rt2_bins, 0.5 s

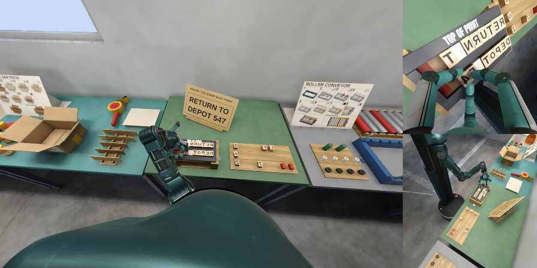R 412 207 928, 12 -52 -84, -76 -60 27, 24, tips 0 -24 152, 11 6 148, -21 12 152. Base. Camera 101 20 1554, 57 16 -81, 27 -96 0

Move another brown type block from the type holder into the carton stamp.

0 127 128 128 128 128 128 201 128 120 130 130 130 128 119 133 131 128 128 128
